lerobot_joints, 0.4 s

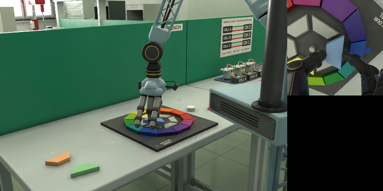R joints -25 32 15 128 -22 22 -81, 450 312 49, 0 1 -100, -76 65 0, 35, tips 0 -33 177, 30 125 157, 0 26 178, -30 125 157. Torso joints 581. Base. Camera -628 779 496, 89 -35 -29, -37 -93 -3
{"j1.pos": -25.1, "j2.pos": 32.4, "j3.pos": 15.4, "j4.pos": 128.2, "j5.pos": -22.1, "j6.pos": 21.6, "j7.pos": -80.7, "grip.pos": 23, "thumb_x.pos": 0.0, "thumb_y.pos": -32.8, "thumb_z.pos": 177.1, "index_x.pos": 30.3, "index_y.pos": 124.9, "index_z.pos": 156.7, "middle_x.pos": 0.0, "middle_y.pos": 25.9, "middle_z.pos": 177.9, "ring_x.pos": -30.3, "ring_y.pos": 124.9, "ring_z.pos": 156.7, "t1.pos": 581.5, "forward.pos": 0.0, "left.pos": 0.0, "turn_left.pos": 0.0}

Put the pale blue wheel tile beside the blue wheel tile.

{"j1.pos": -28.1, "j2.pos": 33.9, "j3.pos": 13.1, "j4.pos": 127.2, "j5.pos": -23.3, "j6.pos": 21.6, "j7.pos": -78.2, "grip.pos": 14, "thumb_x.pos": 0.0, "thumb_y.pos": -27.7, "thumb_z.pos": 176.4, "index_x.pos": 30.3, "index_y.pos": 125.6, "index_z.pos": 156.7, "middle_x.pos": 0.0, "middle_y.pos": 15.6, "middle_z.pos": 174.9, "ring_x.pos": -30.3, "ring_y.pos": 125.6, "ring_z.pos": 156.7, "t1.pos": 581.5, "forward.pos": 0.0, "left.pos": 0.0, "turn_left.pos": 0.0}
